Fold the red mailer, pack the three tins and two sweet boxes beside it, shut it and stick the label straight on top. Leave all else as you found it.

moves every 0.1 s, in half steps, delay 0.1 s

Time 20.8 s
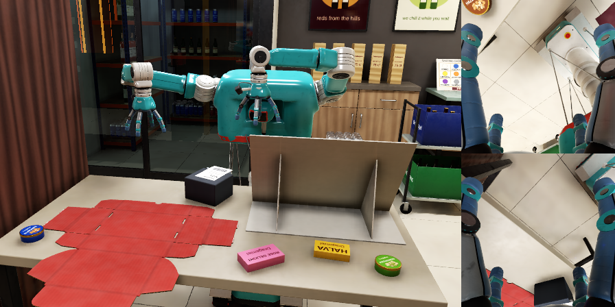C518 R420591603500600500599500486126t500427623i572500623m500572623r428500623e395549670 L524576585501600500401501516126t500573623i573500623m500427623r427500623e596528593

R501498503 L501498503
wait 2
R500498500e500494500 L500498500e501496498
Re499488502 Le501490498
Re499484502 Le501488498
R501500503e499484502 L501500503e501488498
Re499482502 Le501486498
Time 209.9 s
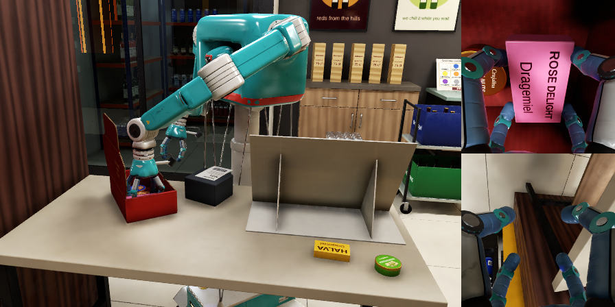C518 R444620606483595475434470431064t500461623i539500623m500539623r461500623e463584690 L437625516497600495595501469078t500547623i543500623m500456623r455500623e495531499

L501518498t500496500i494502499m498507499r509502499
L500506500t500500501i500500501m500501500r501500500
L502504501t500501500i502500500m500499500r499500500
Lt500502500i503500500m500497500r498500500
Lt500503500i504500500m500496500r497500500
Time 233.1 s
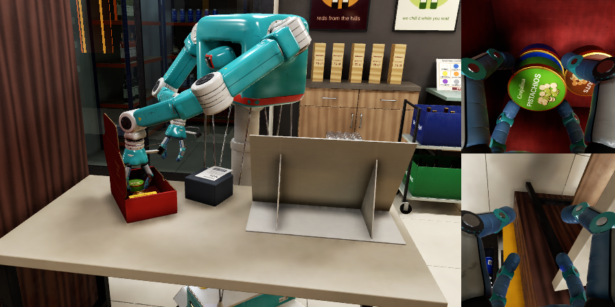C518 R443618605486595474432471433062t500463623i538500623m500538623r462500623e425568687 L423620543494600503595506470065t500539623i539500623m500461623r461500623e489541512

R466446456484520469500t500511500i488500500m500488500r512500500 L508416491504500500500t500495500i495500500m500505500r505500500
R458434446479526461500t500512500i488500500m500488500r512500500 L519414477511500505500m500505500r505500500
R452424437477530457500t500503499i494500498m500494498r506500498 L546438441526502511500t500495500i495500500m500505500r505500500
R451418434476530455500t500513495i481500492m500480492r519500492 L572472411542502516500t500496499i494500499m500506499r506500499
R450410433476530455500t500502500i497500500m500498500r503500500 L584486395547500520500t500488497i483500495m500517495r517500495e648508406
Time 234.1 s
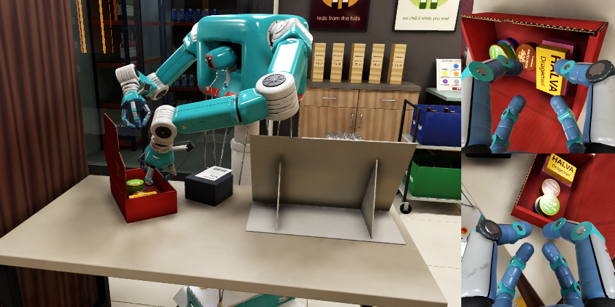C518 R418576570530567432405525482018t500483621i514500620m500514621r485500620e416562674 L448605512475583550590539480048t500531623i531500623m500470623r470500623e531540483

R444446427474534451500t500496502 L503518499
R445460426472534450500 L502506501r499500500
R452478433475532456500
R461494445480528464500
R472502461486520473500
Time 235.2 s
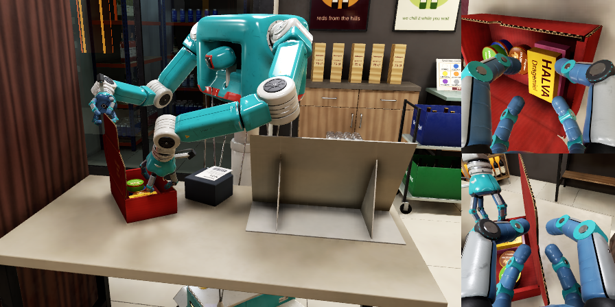C518 R401566547527529408428569500028t500479623i520500623m500520623r480500623e423567657 L448607512475583550590539480049t500531623i532500623m500469623r468500623e531541484

Le490470489
Le485460486
L500496500e484460488
Le483460489
Le479460492
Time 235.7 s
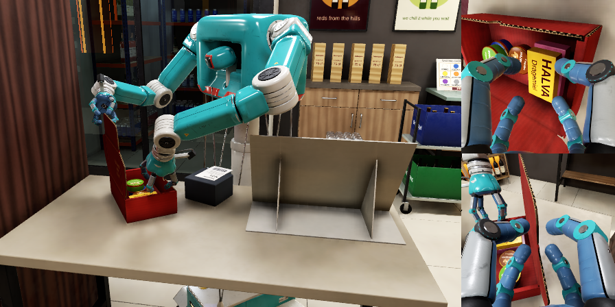C518 R401567547527529408428569500028t500479623i520500623m500520623r480500623e423567657 L448607512475583550590539480049t500531623i532500623m500469623r468500623e528533481

Le478460493
Le479464496
Le485472498
L502496501499500502500
hold
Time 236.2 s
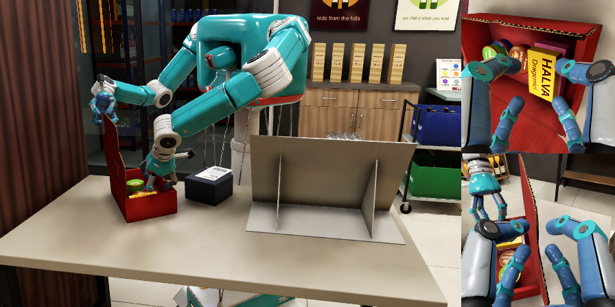C518 R401567547527529408428569500028t500479623i520500623m500520623r480500623e423567657 L448607512475583550590539480049t500531623i532500623m500469623r468500623e522523480

hold
hold
R506498487500494500500 L502506501
R510498476500486500500 L502516501
R512500470500484500500 L502520501
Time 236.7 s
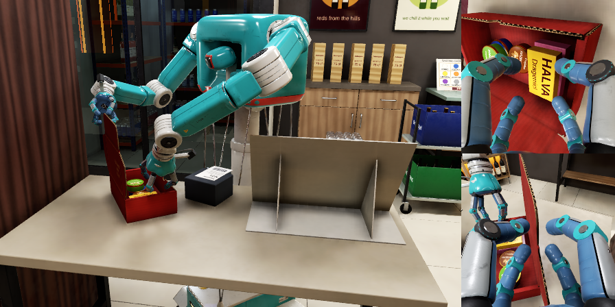C518 R402566545530529409428569498028t500479623i520500623m500520623r480500623e422565654 L448608512474583550590540480049t500531623i532500623m500469623r468500623e522525480

R512500470500484500500 L503516499
R513502468500484500500 L504512500r498500501
R512502465500484500500t500505499i496500500m500497500r503500500 Lr496500502
R508500476500488500500t500506499m500496500r504500500 Lt500502501
R503498492t500505500i495500500r504500500 Lt500503501r494500502
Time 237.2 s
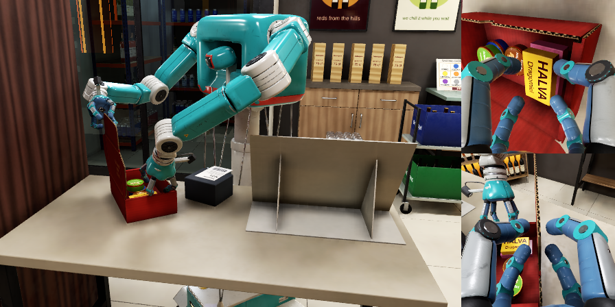C518 R405567536544528415429569487024t500481623i519500623m500519623r481500623e421559643 L447610512474583549589540480047t500530622i532500623m500469623r472500622e522526480

Rt500504500i495500500m500496500r505500500 Lt500504501r493500502
Rt500504500i495500500m500496500r504500500 Lr492500502
Rt500504500i495500500m500496500r505500500 Lt500505501
Rt500504500i495500500m500496500r505500500 Lr491500502
Rt500504500i495500500m500495500r505500500 Lr490500503
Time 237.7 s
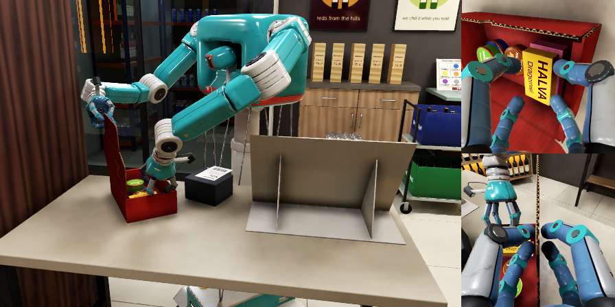C518 R405567536545529415429569486012t500488623i512500623m500513623r487500623e421559642 L447610512474583549589540480047t500530623i532500623m500469623r472500622e522526480

Rt500504500i495500500m500495500r505500500 Lt500506502r489500503
Rt500499500i499500500m500495500r505500500 Lr488500503
Rt500501499i497500498m500498499r502500499
Rt500512492i482500488m500484489r517500489 Lt500506501r488500502
Rt500523484i469500475m500471476r529500475 Lt500507501r487500502
Rt500527479i463500465m500465466r536500465
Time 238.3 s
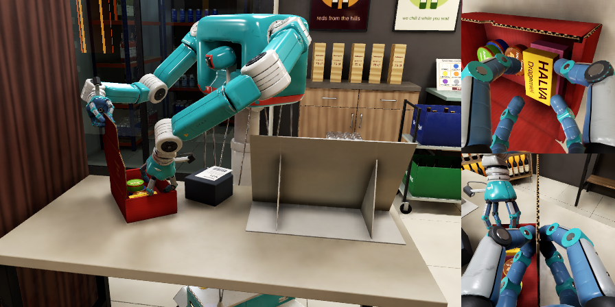C518 R405568536545529415429569486003t500492622i508500622m500508622r492500623e421559642 L447610512474583549589540480048t500530623i532500623m500469623r471500623e522526480

R503498502499500506500i465500466m500466468r534500467 Lr486500502
R525500513482500536500t500524481i465500467 Lr485500502
R550504526465500568500 Lt500507501
R564514533457500584500 Lr484500502
R563522532456498590500
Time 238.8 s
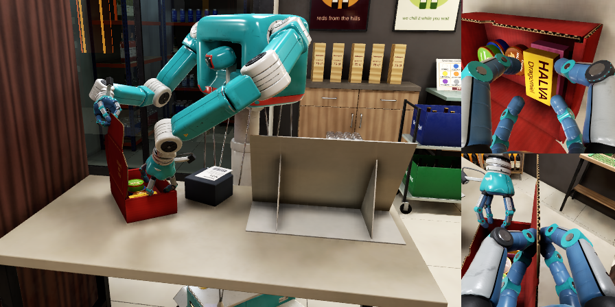C518 R412568540534526410411539477001t500493621i507500622m500507622r492500622e428569653 L447610513474583549589540480049t500532623i532500623m500469623r470500623e522526480

R550528526456498590500 L507510497
R534530517459498585500e547534546 Lr484500502
R521530511463500578500e531520533
R511530505465500572500e533518516 Lt500506500r484500502
R506530501467498569500e543518499
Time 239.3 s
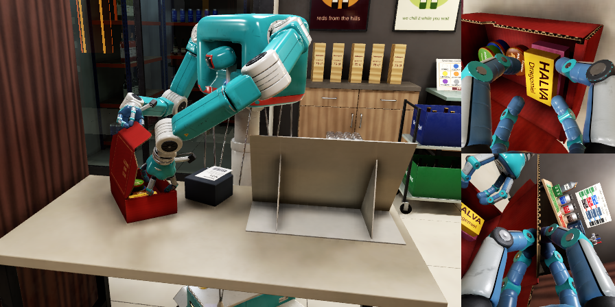C518 R422575545519509402412457479001t500493621i508500622m500507622r492500622e441579664 L447610513474583549589540480050t500532623i532500623m500469623r469500623e522526480

R500530500469498568500e551518482
R495530497469500565500e557514465 Lt500505501r484500502
R490530494468500567500e554508447
R483530489466500570500 Lt500499500i495500499m500504499r501500500
R481526488471500562500 Lt500494499i490500497m500509498r509500498
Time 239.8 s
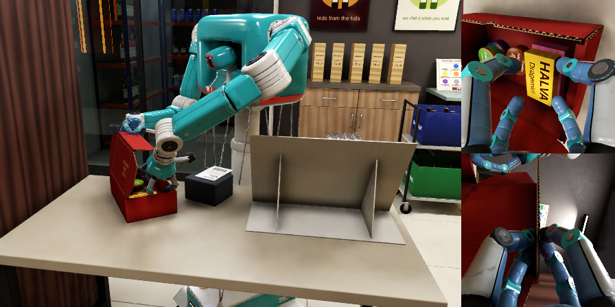C518 R421581545520489403457410501001t500493621i507500622m500507622r492500622e453581653 L448610513473583549589541480051t500533623i532500623m500469623r469500623e522526480

R485518490480500544500 Lt500493498i489500496m500511497r511500496
R492504495499500506500 Lt500495499i494500498m500506498r506500498
R497490498523500463500 Lt500500501i501500500m500499500r499500500
R500478500536500438500t500519487i471500477m500473478r528500477 Lt500503502i505500502m500495502r494500502
R497476498538502432500t500507496i489500494m500489494r511500494e466500543 Lt500504501i506500502m500494502r493500502
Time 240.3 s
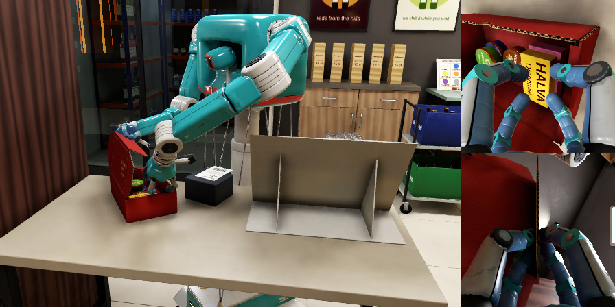C518 R418582543522486403468406507001t500493621i507500622m500508622r492500622e452580651 L448611512474583549589540480034t500525621i522500620m500478620r479500620e522526481

R493474496537502429500t500499500i501500500m500501500r499500500 Lt500504501r493500502
R492474495537500429500t500498500i502500500m500502500r498500500 Lt500505501i504500501m500496501r493500502
R490472494537500429500t500497500i503500500m500503500r497500500 Lr493500502
R488472493535502432500t500496500i504500500m500503500r496500500
R492478495523502451500t500486500i514500500m500513500r486500500 Lr493500502
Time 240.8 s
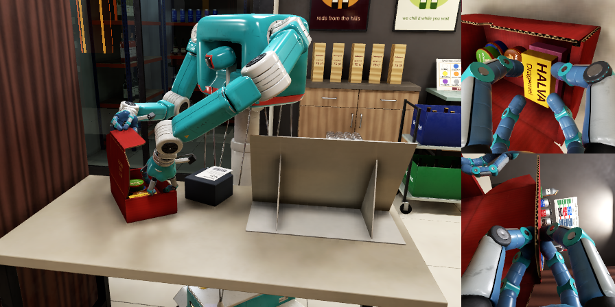C518 R416575542520509402414453479008t500490622i510500623m500511622r490500622e436576659 L448611513474583549589540480042t500527622i529500623m500471623r477500621e522526481

R497488498512500472500t500484500i516500500m500516500r486500500 Li501500500m500499500
R500494500506500490500t500490501i511500501m500512501r489500501 Lr493500502
Rt500497501m500505501r495500501
R501496498500500500500
hold
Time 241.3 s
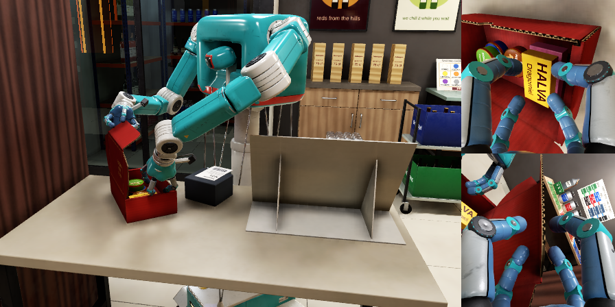C518 R415573542521515403407472475036t500475623i524500623m500525623r476500623e434574659 L448611513474583549589540480044t500527622i530500623m500470623r477500621e522526481

Lt500504501
hold
R494498513 L503494499
R484498537 L502476504
R481488554499496509500t500492500i508500500m500508500r492500500 L504456500501502503500t500504501i502500500m500498500r493500501
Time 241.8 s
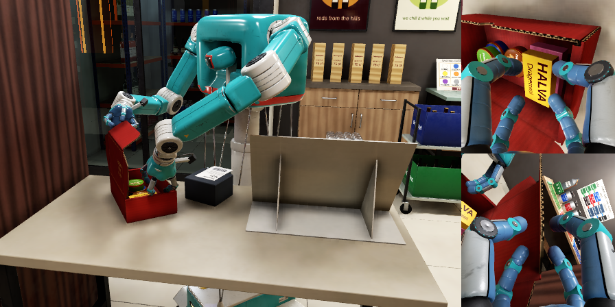C518 R413573545521515403407472475035t500476623i525500624m500524623r476500623e434575662 L448609513474583550590540480047t500530623i530500623m500470623r472500622e522525480

R490474557497490524500t500483500i516500500m500516500r483500500 L510444492499508509500t500507501i507500501m500493501r491500501e521464485
R501460543495482546500t500482500i518500500m500519500r481500500 L520442472496516521500t500512501i512500501m500488501r487500501
R510452522494474567500 L529444445494526536500t500512500i512500500m500488500r487500500
R501454503494470578500t500494500 L531446427492534547500r491500500
R481462493493470583500 L525442419492536551500
